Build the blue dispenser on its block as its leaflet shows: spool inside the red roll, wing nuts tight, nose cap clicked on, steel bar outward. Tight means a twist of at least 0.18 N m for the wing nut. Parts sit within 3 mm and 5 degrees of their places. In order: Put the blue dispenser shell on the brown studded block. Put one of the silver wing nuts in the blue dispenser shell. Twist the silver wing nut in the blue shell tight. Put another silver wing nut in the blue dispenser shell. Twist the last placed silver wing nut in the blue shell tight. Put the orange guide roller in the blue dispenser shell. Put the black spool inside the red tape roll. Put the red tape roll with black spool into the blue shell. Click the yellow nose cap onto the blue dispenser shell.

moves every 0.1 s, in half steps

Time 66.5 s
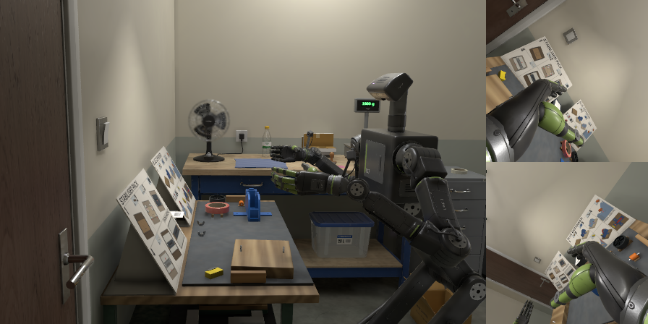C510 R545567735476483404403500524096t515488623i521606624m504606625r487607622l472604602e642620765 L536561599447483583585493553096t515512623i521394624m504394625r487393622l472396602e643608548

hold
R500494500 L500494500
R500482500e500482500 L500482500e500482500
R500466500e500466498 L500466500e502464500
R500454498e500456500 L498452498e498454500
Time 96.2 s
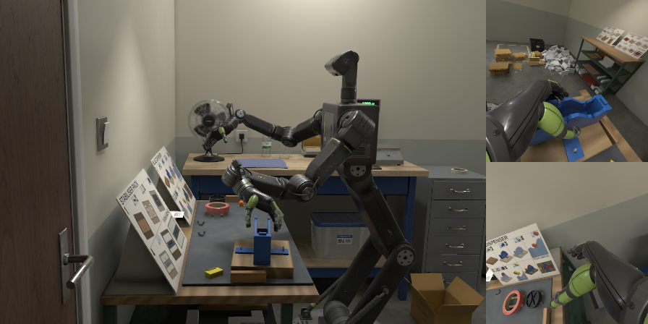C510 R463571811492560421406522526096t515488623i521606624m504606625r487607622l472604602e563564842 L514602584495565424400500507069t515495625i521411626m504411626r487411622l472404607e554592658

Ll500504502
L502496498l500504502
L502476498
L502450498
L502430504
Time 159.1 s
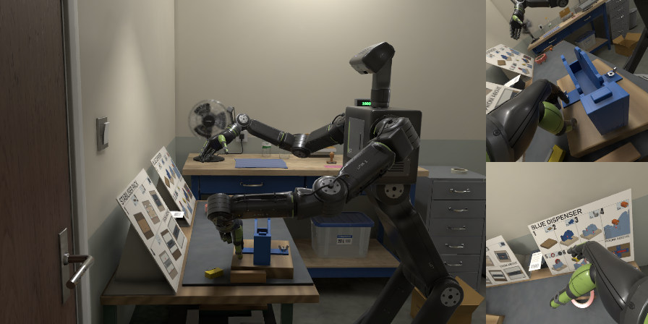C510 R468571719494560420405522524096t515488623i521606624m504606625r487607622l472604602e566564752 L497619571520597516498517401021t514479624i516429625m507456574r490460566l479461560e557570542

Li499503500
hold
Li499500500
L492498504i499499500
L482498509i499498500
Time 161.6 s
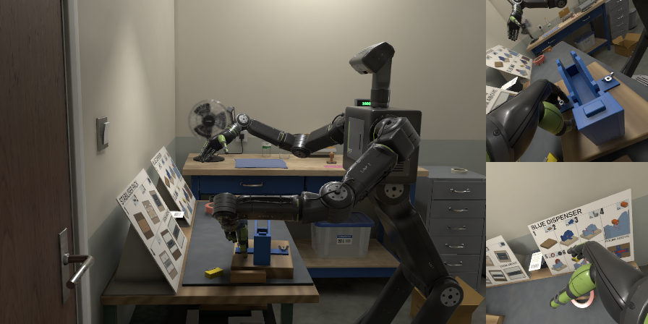C510 R468571719494560420405522524096t515488623i521606624m504606625r487607622l472604602e566564752 L500619573520597516498517401022t514479624i516427625m507456574r490460566l479461560e561574539

L496498488
L494498488
L494498490i500506499
L492496492i500507499
L490496492
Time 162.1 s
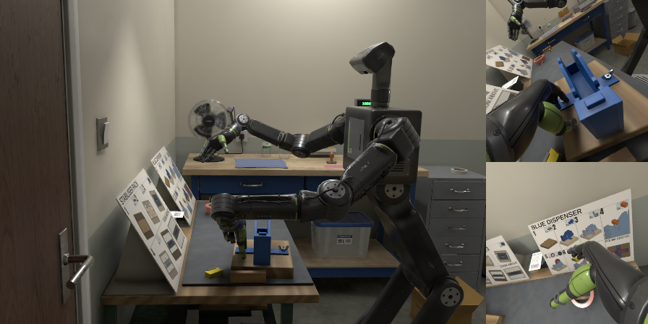C510 R468571719494560420405522524096t515488623i521606624m504606625r487607622l472604602e566564752 L499619571519597516498517401022t514479624i516427626m507456574r490460566l479461560e559573540

L504498498i499507499
hold
Li499505499
Li499500500
Li499498500
Li499496501
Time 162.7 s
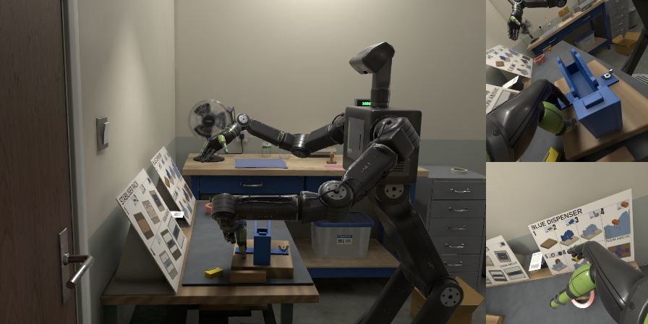C510 R468571718494560420405522524096t515488623i521606624m504606625r487607622l472604602e566564752 L499620571519597516498517401019t515479624i515434624m507456574r490460566l479461560e560573539

L506490500500498502500t500489500i500503501
L510476502496494508500i500502501
L512470502491490516500t501495500i501505500
L512474502487486524500t500498500i500502500
L506482506487480522500t501497499i501506499m500500499r500500499l500500499
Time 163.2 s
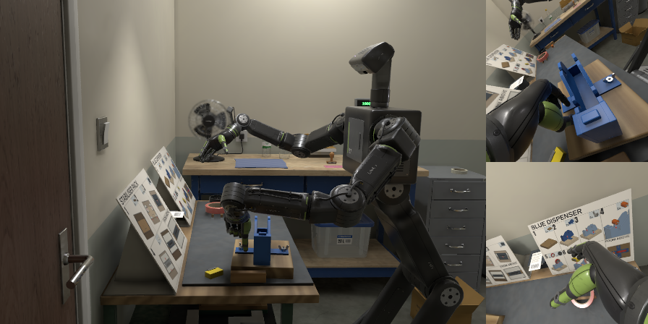C510 R468571719494560420405522524096t515488623i521606624m504606625r487607622l472604602e566564753 L501615572507599511503511401009t515470624i515437625m507456574r490460566l479461560e568575532

L497488518492474514500t500498500i500502500m499500500r501500500l501500500
L491492528496468506500t500497499i500503499r500500499
L487496532498464502500t500500501i500499500m500500501r500500501
L487498530498464500500t500498499i500503499m500500499r500500499
L491496524498464500500t500496499i500504499m500500497r500500497l500500498
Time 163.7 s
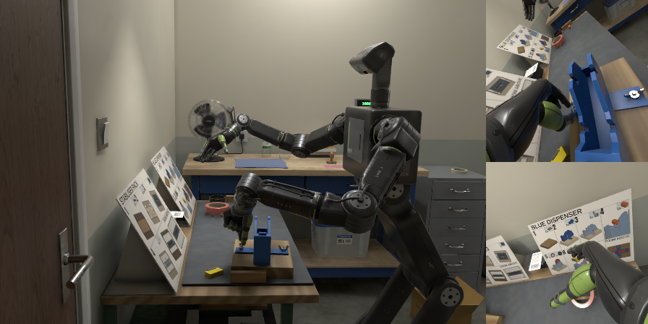C510 R467571719494560420405522524096t515488623i521606624m504606625r487607622l472604602e566564752 L497613579498600506532506406005t515468624i516440625m506456574r490460566l479461560e574577529

L496496516498464500500t500500501i500499501m500501500r500499500l499500500
L500498506498464500500t500502501m500500501r500500501
L502500500498464500500m500500502l500500501
L502498498500464500500t500501500
L504498498500464498500
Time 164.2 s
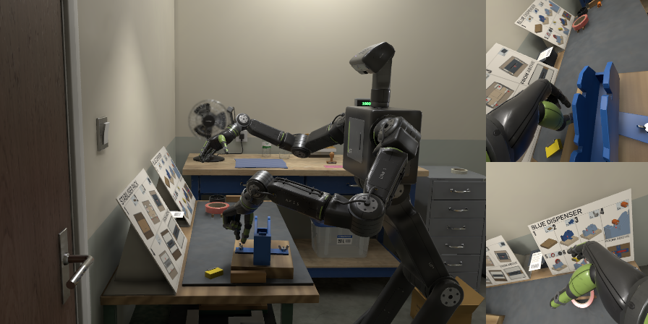C510 R468571719494560420405522524096t515488623i521606624m504606625r487607622l472604602e566564752 L497613581497600504562505422005t515468624i516439626m506457574r490460566l478461559e578579527

L504498498498464498500
L502498500498464498500
L502498500498464500500
L502498500498468500500
L502498500500478498500
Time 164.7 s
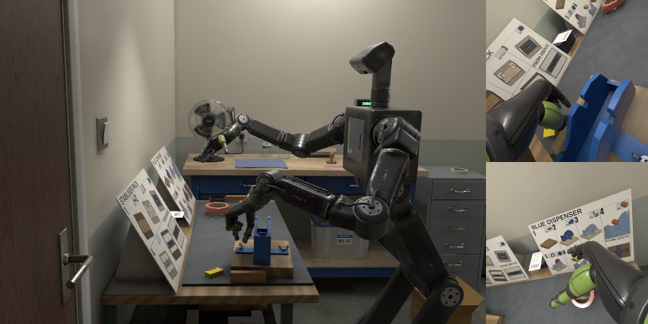C510 R468571719494560420405522524096t515488623i521606624m504606625r487607622l472604602e566564752 L497613581497600502585503447005t515468625i516439626m506457574r490460566l479461559e581581527

L502498500500486498500
hold
L504500498500498500500
hold
L502498498
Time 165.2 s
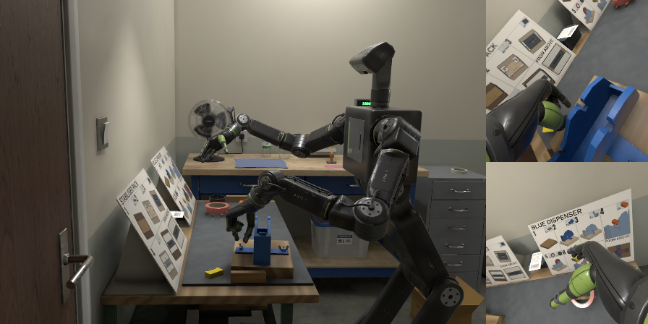C510 R468571719494560420405522524096t515488623i521606624m504606625r487607622l472604602e566564752 L497613581498600502588503452005t515468625i516439626m506457574r490460566l479461559e581581527

hold
hold
L502510500
L502520500
L504522498
L504516498500502500500
